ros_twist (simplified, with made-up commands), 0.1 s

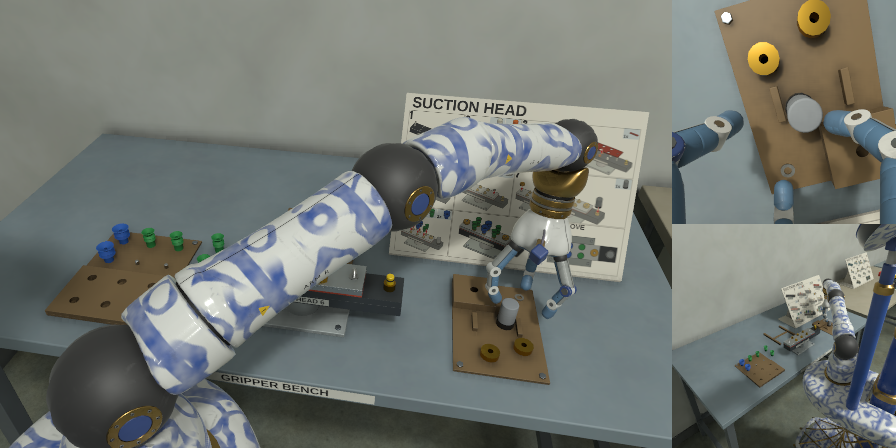R 374 -510 900, -20 9 -98, 80 58 -11, 75, tips 0 -45 147, 39 22 147, -40 23 147. Base. Camera -243 -196 1494, 81 -1 -59, 0 -100 1

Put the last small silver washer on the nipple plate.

twist: {linear: {x: 0.001, y: -0.001, z: 0.025}, angular: {x: -0.01, y: -0.06, z: 0.13}}
gripper: {position: 0.073}
thumb: {thumb_x: 0.000, thumb_y: 0.016, thumb_z: -0.015}
index: {index_x: -0.015, index_y: -0.005, index_z: -0.015}
middle: {middle_x: 0.016, middle_y: -0.007, middle_z: -0.009}
cmd_vel: {linear: {x: 0.000, y: 0.000}, angular: {z: 0.00}}
